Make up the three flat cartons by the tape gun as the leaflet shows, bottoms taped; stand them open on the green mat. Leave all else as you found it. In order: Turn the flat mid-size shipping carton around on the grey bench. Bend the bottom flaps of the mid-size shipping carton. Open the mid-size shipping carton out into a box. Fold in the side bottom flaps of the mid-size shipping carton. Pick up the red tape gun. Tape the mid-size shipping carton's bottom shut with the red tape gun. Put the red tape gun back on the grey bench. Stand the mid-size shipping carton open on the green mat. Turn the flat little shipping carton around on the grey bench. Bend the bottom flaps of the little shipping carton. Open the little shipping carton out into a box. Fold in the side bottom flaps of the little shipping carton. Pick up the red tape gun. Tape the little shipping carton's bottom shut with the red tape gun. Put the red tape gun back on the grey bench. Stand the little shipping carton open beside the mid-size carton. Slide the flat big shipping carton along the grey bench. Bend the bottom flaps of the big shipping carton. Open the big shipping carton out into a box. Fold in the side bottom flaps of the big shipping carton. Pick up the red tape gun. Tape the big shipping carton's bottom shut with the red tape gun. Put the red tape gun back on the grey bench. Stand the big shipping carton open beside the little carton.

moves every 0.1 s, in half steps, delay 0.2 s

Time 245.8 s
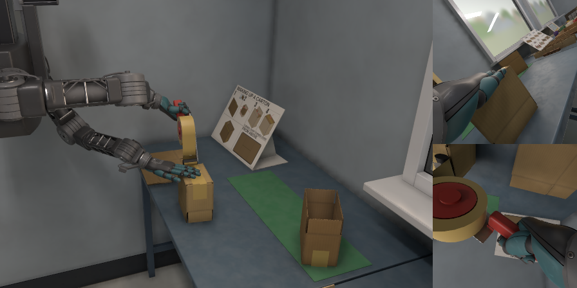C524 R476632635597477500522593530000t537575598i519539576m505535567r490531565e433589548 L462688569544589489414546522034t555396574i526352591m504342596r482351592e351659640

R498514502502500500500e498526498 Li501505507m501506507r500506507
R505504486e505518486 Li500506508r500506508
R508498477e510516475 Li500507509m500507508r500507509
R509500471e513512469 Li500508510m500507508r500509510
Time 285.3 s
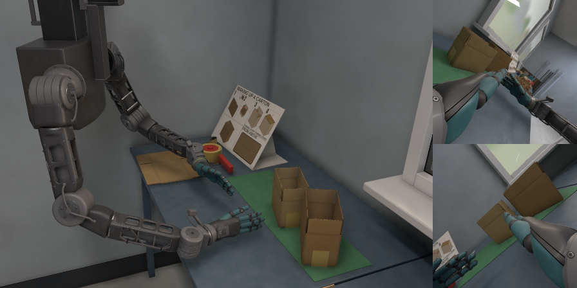C524 R511695540513523597599494488029t556604574i527643597m504653602r483645598e396661502 L485687571466530411407503537030t555396575i527356596m505346602r482355597e409658676

R501458556473488520500 L475500484522540490500
R506448573473486522500 L485498485521534486500
R509440583473486522500 L494496487520526484500e551478496
R512438586473486522500 L502498487518518482500
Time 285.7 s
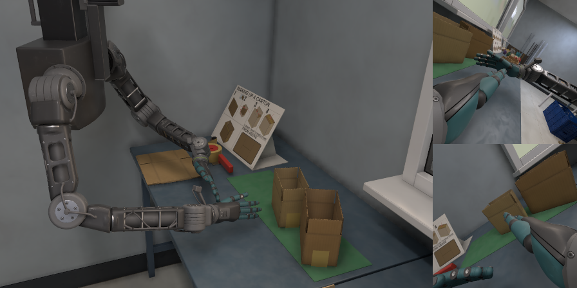C524 R510688551500541591600506497029t556604574i527643597m504653602r482645598e397657490 L477688568444546431422499563030t555396575i527356597m505346602r482355597e421653679

R515440587473486522500 L507500490515514481500
R518442591474486520500 L507502490513504480500
R518444593474486518500 L508502491512494478500
R516448598471486517500 L500506494515486479500
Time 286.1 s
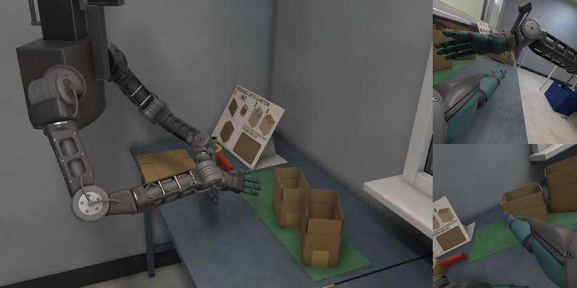C524 R512676569483557581597522505029t556604574i527643597m504653602r482645598e413651487 L477688566443561445431501572030t555396575i527356597m505346602r482355597e429650677

R514454598471486515500 L497510490517480479500
R512466594469486509500 L488514489517474479500e485502513
R509476589468486505500 L480516487517470479500
R505488582469488501500 L469518486517466480500
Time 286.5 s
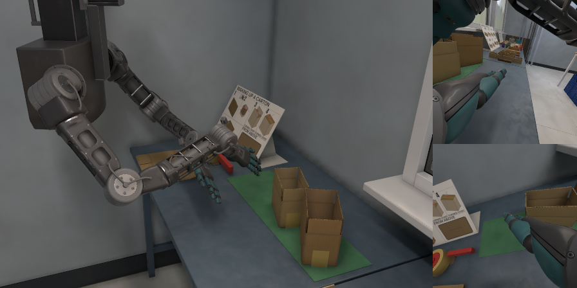C524 R515666589468568566593535508029t556604574i527643597m504653602r482645598e433645500 L478690564460575447423504564030t555396575i527356597m505346602r482355597e430648679

R500498573470492498500 L462520484518464482500
R495510564471494494500 L456524484520462484500
R492520560472494489500 L445528482527462484500
R489534557471496485500 L432532482530462483500
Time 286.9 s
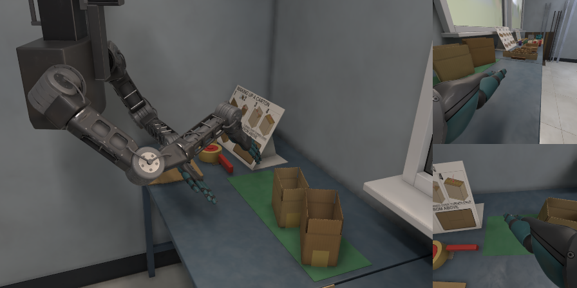C524 R515664605463581546592538508029t556604574i527643597m504653602r482645598e447636516 L472695561483585451411508545030t555396575i527356597m505346602r482355597e418655677

R485546550467498480500 L419534479530462481500e389530426
R482554545466498476500e505490546 L408538478529462479500e406518433
R478560540468500476500e509482539 L402540476531466479500e416510433
R479564535468504476500e514474540 L399540475535470477500e425502428
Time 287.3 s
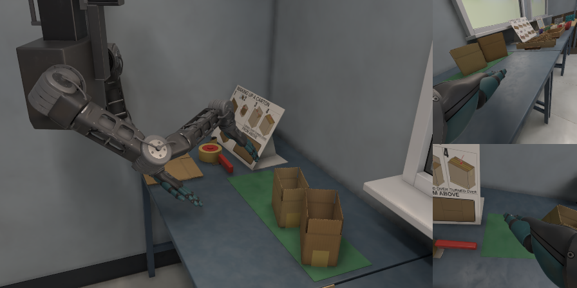C524 R513673616472593525596528503029t556604574i527643597m504653602r482645598e450632528 L458701558506594467403514521030t555396575i527356597m505346602r482355597e395664663

R479570529470506475500e511472547 L397540473537474477500
R482558524475504478500e505478546 L411534480532482480500
R491532513e501488527 L451518489518492489500
R499508504497500497500
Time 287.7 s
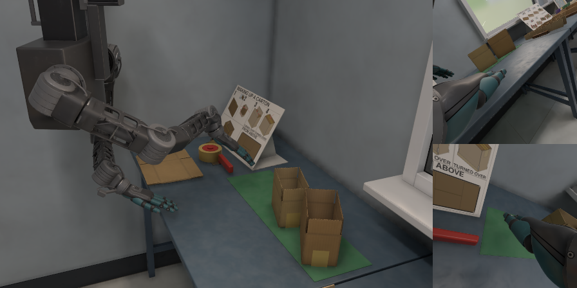C524 R509687623489599504599511496029t556604574i527643597m504653602r482645598e452628537 L437710553526596494404527505030t555396575i527356597m505346602r482355597e379665648

L504500501
hold
B497499503
B489496513
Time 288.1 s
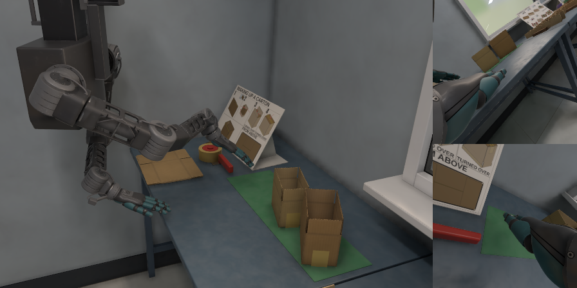C524 R509689624492600500600508495029t556604574i527643597m504653602r482645598e452626540 L434711553530595499405530505030t555396575i527356597m505346602r482355597e376664644

B477490529
B464484545
B453481558
B445481566
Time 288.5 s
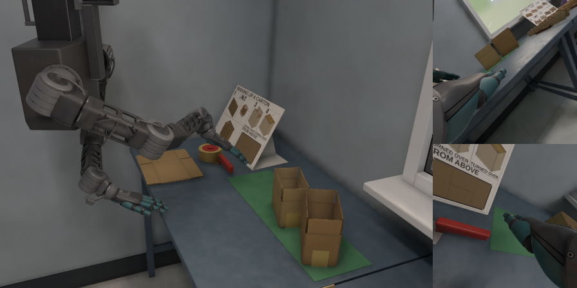C524 R500689629492600500600508501029t556604574i527643597m504653602r482645598e449626542 L430711554530596500404530499030t555396575i527356597m505346602r482355597e369664642

B442482569
B443485567
B449490561
B458494549
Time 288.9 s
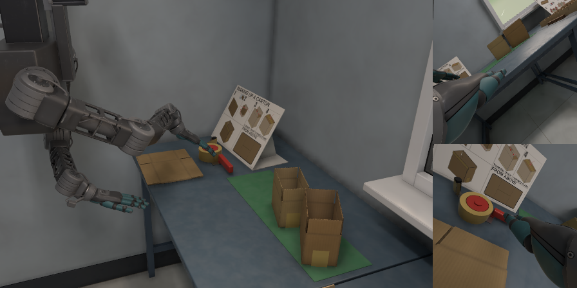C524 R466689644492600498598508520029t556604574i527643597m504653602r482645598e434626548 L411711557529596506406529481030t555396575i527356597m505346602r482355597e337664632

B471497534
B486499517
hold
hold
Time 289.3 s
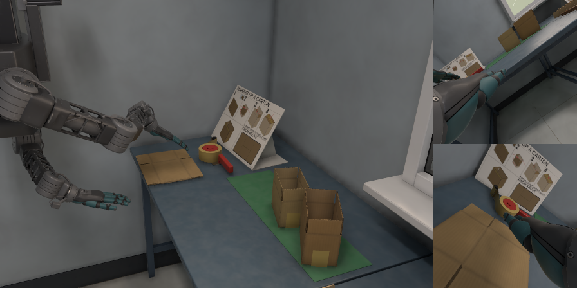C524 R440690652492600497594508533029t556604574i527643597m504653602r482645598e420626554 L397711559527596510410529469030t555396575i527356597m505346602r482355597e311664623

hold
hold
hold
hold
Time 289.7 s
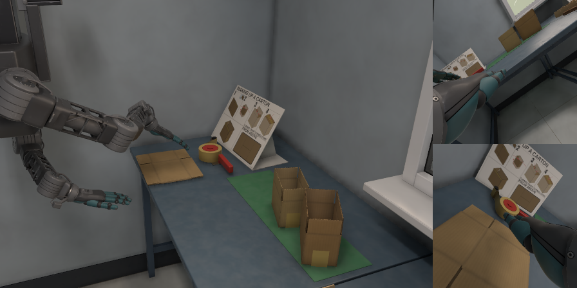C524 R441689653493600497594508533029t556604574i527643597m504653602r482645598e420626554 L398711559528596510410529469030t555396575i527356597m505346602r482355597e311664622

hold
Rt506496502i500498503m500499501
Rt521476515i498489512m500492508r500497503
Rt519447533i496480518m500476517r502487512
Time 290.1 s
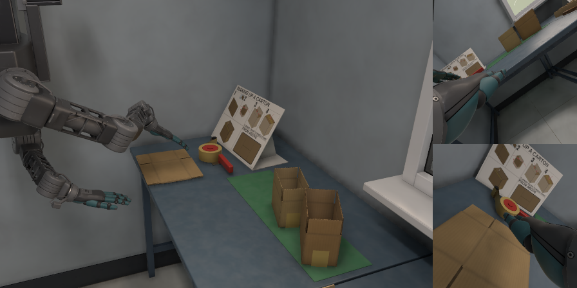C524 R441689653493600497594508533030t556604574i527643597m504653602r482645598e420626554 L398711559528596510410529469030t555396575i527356597m505346602r482355597e310664622

Rt491421545i495472521m500470518r504474519
Rt446412534i497474515m500470512r504472518
Rt447437516m500480506r503482510
Rt465466500m500486502r501487505
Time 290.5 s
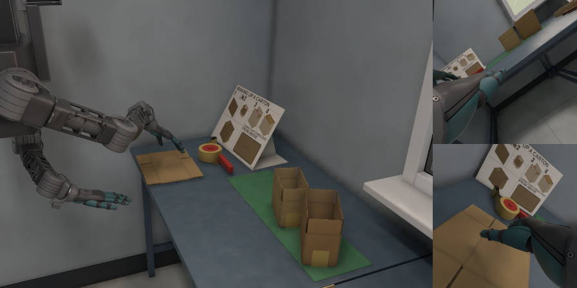C524 R441689653493600497594508533069t567537616i522617619m504625621r486625614e420626554 L398711559528596510410529469030t555396575i527356597m505346602r482355597e310664622

Rt489487497m500493501
Rt492495498
hold
Rt496497499i501508497m500509499r499510497
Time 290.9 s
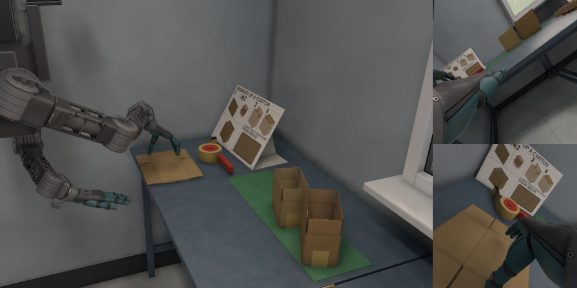C524 R441689653493600497594508533096t520489623i521606624m504607625r487607621e420626554 L398711559528596510410529469030t555396575i527356597m505346602r482355597e310664622

Rt499488495i502511495m500514496r498514494
Ri502506497m500514495r497514494
Ri502506497m500514494r498513493
Rm500514494r498513492
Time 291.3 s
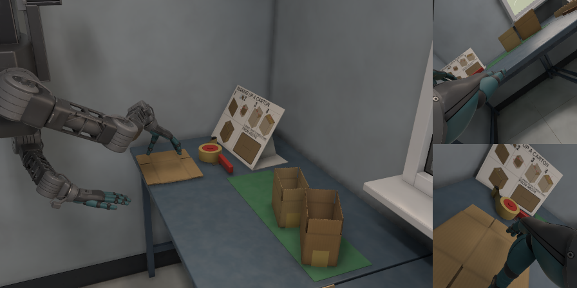C524 R441689653493600497594508533096t515480620i523614621m504618623r486618617e420626554 L398711559528596510410529469030t555396575i527356597m505346602r482355597e310664622

Rm500513493r499512491
Ri501505497m500512493r499512490
Ri501505497m500509495r499511490
Ri500505496m501506496r499508492
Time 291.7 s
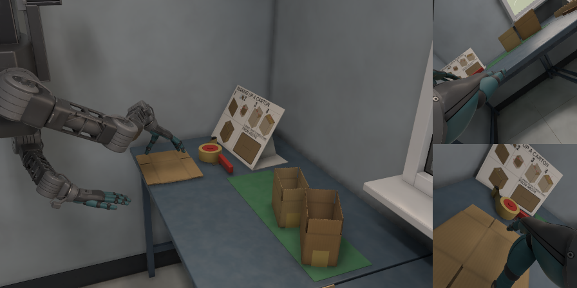C524 R441689653493600497594508533096t516476618i524619618m504635614r483635607e420626554 L398711559528596510410529469030t555396575i527356597m505346602r482355597e310664622

Ri500505496m501505496
Ri500505496m500505497
hold
Rm500503498
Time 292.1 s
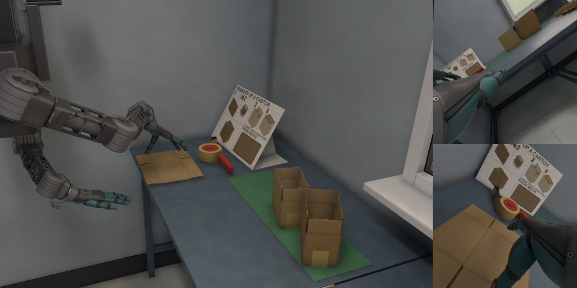C524 R441689653493600497594508533096t516476618i524622616m505644608r482645598e420626554 L398711559528596510410529469030t555396575i527356597m505346602r482355597e310664622

Ri501505496m500504497
Ri501505496m500504497
Ri501505496m500504497
R502500500i500505496m500502497
Ri500505496
Ri500505496m500501499
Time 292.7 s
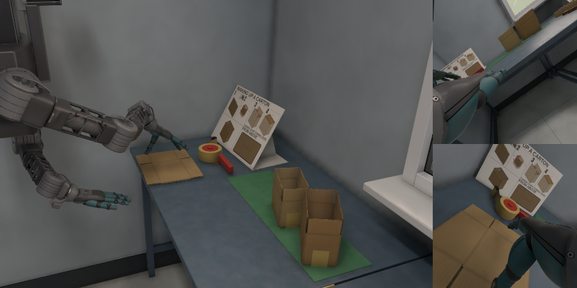C524 R441689653493600497594508533096t515476618i525625614m504653603r482645597e420626554 L398711559528596510410529469030t555396575i527356597m505346602r482355597e310664622

Ri501505496
Ri501505496
R498520502i501505496 L500514500
R496558504i500505496 L502540502
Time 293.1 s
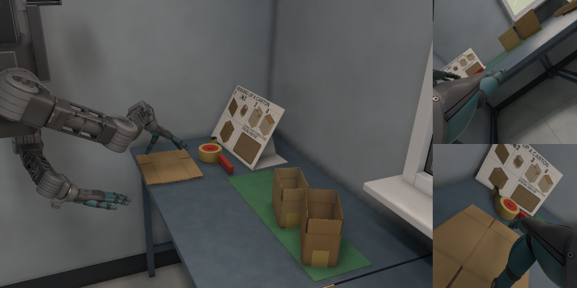C524 R441689653493600497594508533096t515476618i525627613m504654601r482645597e420626554 L398711559528596510410529469030t555396575i527356597m505346602r482355597e310664622

R496580504500500502500i500505496 L502554502
R496576504i500505496 L500550502
R500560502500500502500i501505496 L500532500
R500546500i501505495 L502514500
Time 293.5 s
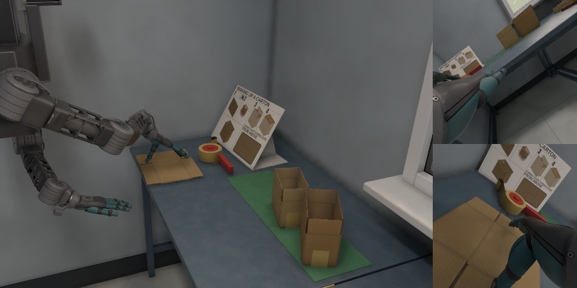C524 R440701653491600497594509533096t516476618i525632609m504654602r482645597e416629557 L398719559528596510410529469030t555396575i527356597m505346602r482355597e312664622

R503530488i501505495
R509522469i501504495 L500500500
R516522447498502502500t504501501i501504496m500499501e527510457
R522520428t504502501i499504495e536510441
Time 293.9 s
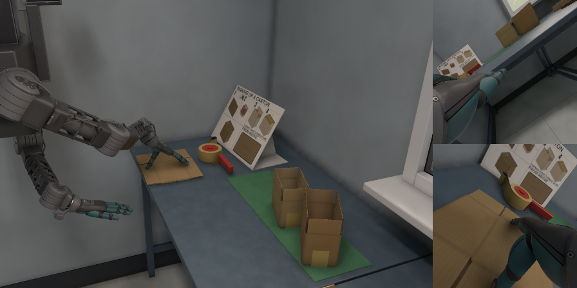C524 R440708653491600498594509533096t517474617i527638603m505654601r482645597e412632558 L399722560528596510410529469030t555396575i527356597m505346602r482355597e312664621

R525518418t504504502i497504495m498497503
R525518418t500507503i497504495m496495505
R522518420498502502500t499508505i497504495m494494507
R523518418498504502500
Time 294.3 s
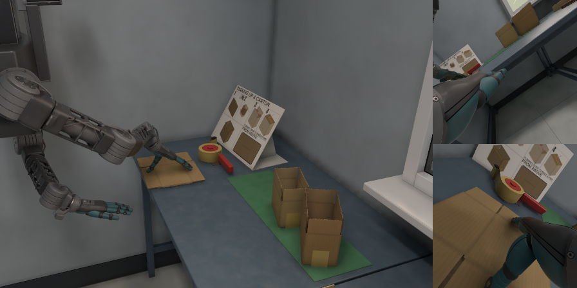C524 R445709641491600498594509533096t528472615i526641600m506655600r482645597e419633547 L399722560528596510410529469030t555396575i527356597m505346602r482355597e312664622

R525518416t490505503i503504495m498497504e523502432
R523518416t485506503m498495505
R522518420496502502500t487506503i503502497m499494507
R520518422t495506504i501500500m498492509
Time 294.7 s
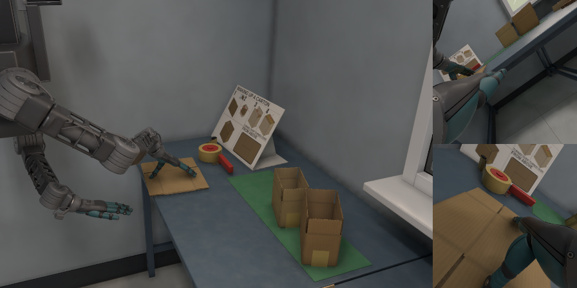C524 R450709627491600499595509531096t527472616i526645595m504655600r482645597e424634533 L399722560528596510410529469030t555396575i527356597m505346602r482355597e312664622

R520518422496502502500t499506504i500498502m498491510
R520518420t497508505i499497503m498489511e509494437
R523520418498502502500e509492437
R523520416e505492436
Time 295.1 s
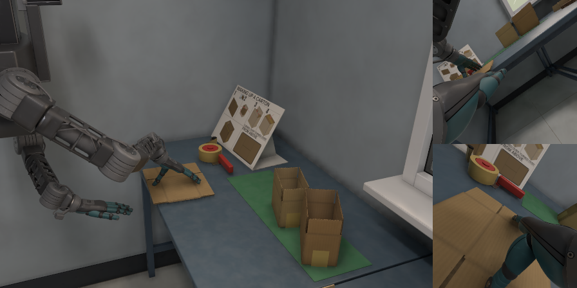C524 R455709614491600498595509530096t527472616i527645595m505655600r482645597e427634520 L399722560528596510410529469030t555396575i527356597m505346602r482355597e312664622

R521520416496504502500e500492438
R521520416
R521520416
R521520416498502504500
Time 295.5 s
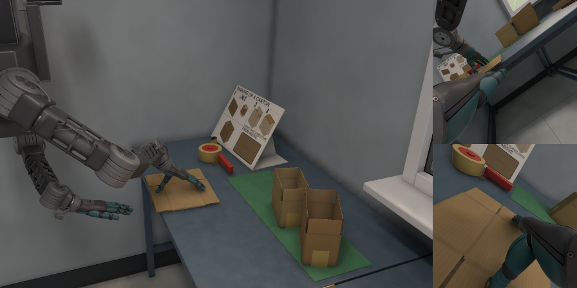C524 R461709600492600499595508530096t526472616i526643597m506654601r482645597e429631507 L399722560528596510410529469030t555396575i527356597m505346602r482355597e312664622

R519520417498504504500
R519520417e495484447
R518520419
R519520417496502504500
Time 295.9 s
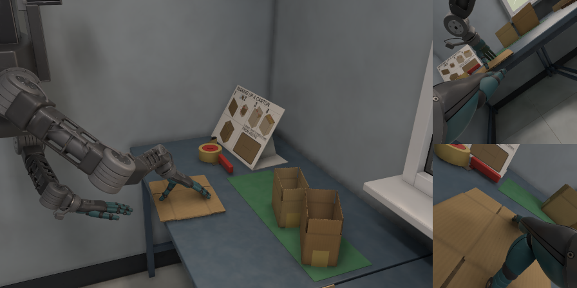C524 R466709585491600499595509529096t525472616i526643597m506654601r482645597e428629495 L399722560528596510410529469030t555396575i527356597m505346602r482355597e312664622

R519520415496504504500
R516520419
R511520435
R502520460
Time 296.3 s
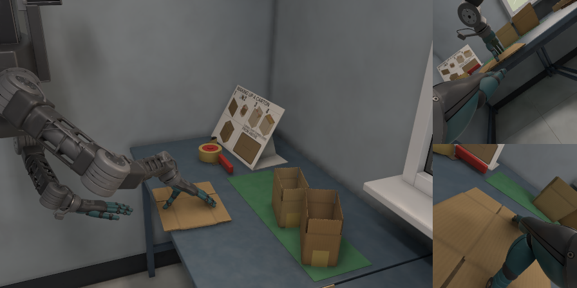C524 R472709571492600498596509528096t525472616i526643597m506654601r482645597e427625484 L399722560528596510410529469030t555396575i527356597m505346602r482355597e312664622

hold
hold
R493520485
hold
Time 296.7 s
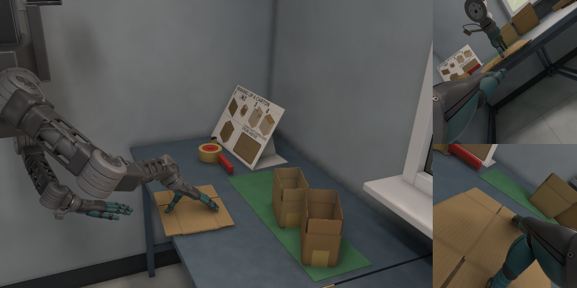C524 R473709566492600498596509528096t525472616i526643597m506654601r482645597e425623480 L399722560528596510410529469030t555396575i527356597m505346602r482355597e312664622

hold
L496500498
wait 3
R477520473498500504500
R460520462498498504500
R450520455498496504500e485490466
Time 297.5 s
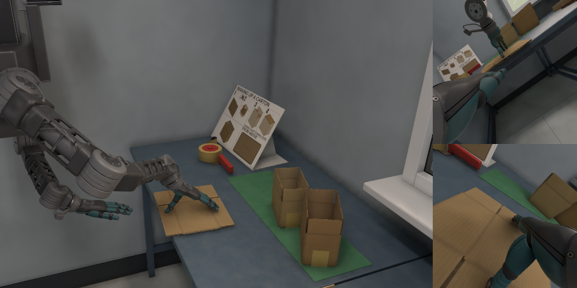C524 R473709566492600499596508528096t525472616i526643597m506654601r482645597e425623480 L399722560528596510410529469030t555396575i527356597m505346602r482355597e312664622

R448520456498496504500
R450522457498496504500
R454522459498494504500
R465520470
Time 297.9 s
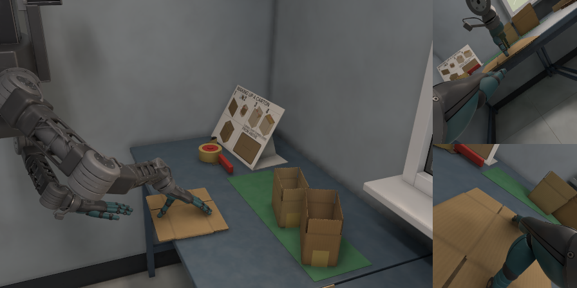C524 R466708559491600498595509530096t523473617i526643597m503654601r482645597e423620473 L399722560528596510410529469030t555396575i527356597m505346602r482355597e312664622

hold
hold
hold
R485524490498500500500 L504508500503500494500
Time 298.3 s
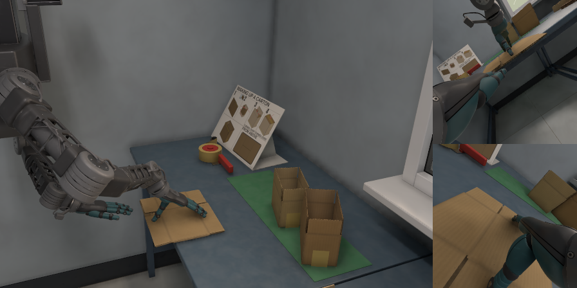C524 R463709555492600498594508533096t522474617i526643597m503655600r482645597e420619468 L399722560528596510410529469030t555396575i527356597m505346602r482355597e312664622

R483530492500500496500 L512516501503500488500
R481536492500500496500 L516518504506500484500
R479540492500500496500 L516518504506500484500
R477544492501502494500t491505502m503497503 L514520503505500486500
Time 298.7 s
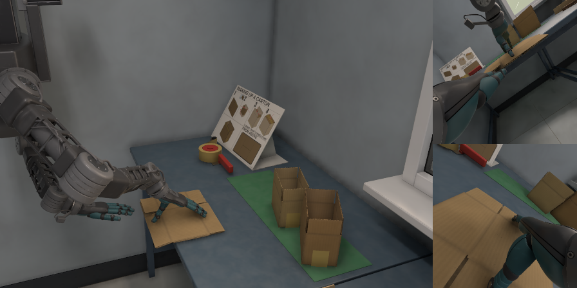C524 R463709555495600499594505533096t522473617i526643597m503655600r482645597e419620468 L401724560533594511412535469030t555396575i527356597m505346602r482355597e314665621

R475546491501500492500t488508503m505496505 L510518505503500488500
R477544490t490510504m506494508 L504512502503500492500
Rt494514507i501499502m507492509r500498503
Rt497516508i501497504m507489512r500495506
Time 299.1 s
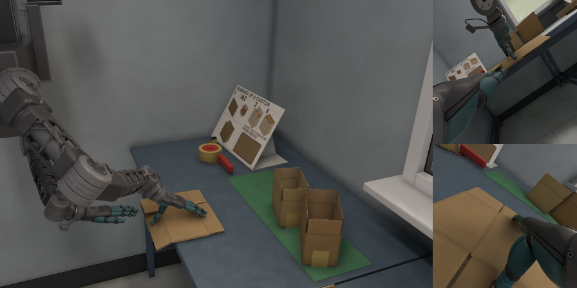C524 R462712556499600500595501532096t516469614i526645595m503658596r482647595e418621468 L406727561542589515416545471030t555396575i527356597m505346602r482355597e318665620

Ri501495506m507493509
hold
hold
L492502503
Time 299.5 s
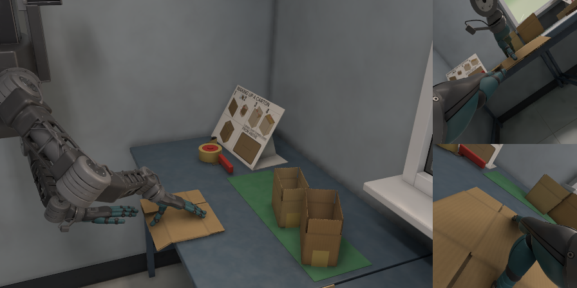C524 R462712555501600501595499532096t516469613i528644596m506657597r483646597e418622468 L406728561543589515416546471030t555396575i527356597m505346602r482355597e319665620

R483532492i498499501m498500499r499498502 L490502503
Ri497499501m496502497
Ri496498501m496503494r498498502
Ri497497503m498503494r499496504
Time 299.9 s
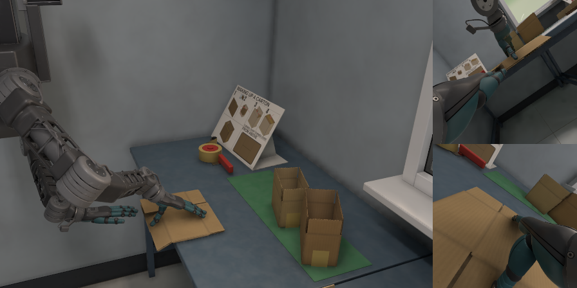C524 R462712556500600501595499532096t515469613i527645595m504658596r482646596e418622468 L405728561543589515416546471030t555396575i527356597m505346602r482355597e318665620

Ri499494507m501502497r501494507
R487528489500500500500i502493508m504502498r503491510 L502500502
L517500508
Ri503496505m501494509r503496506 L527498511
